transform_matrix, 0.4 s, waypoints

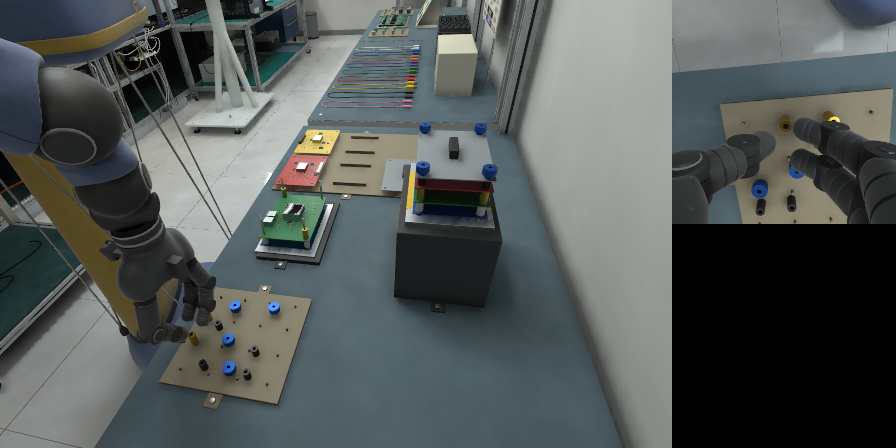R 333 -641 63, 0 0 -100, 44 90 0, 13, tips 0 -18 176, 15 17 178, -15 17 178. Base. Camera 570 -1029 538, 3 78 -62, 99 -10 -7
matrix: -0.896 0.444 -0.002 0.333 0.444 0.896 0.000 -0.641 0.002 -0.001 -1.000 0.063; gripper: 0.013; thumb: 0.000 -0.018 0.176; index: 0.015 0.017 0.178; middle: -0.015 0.017 0.178
base: 0.000 0.000 0.000

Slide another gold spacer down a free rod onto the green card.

matrix: -0.896 0.444 -0.001 0.332 0.444 0.896 0.001 -0.641 0.001 0.000 -1.000 0.033
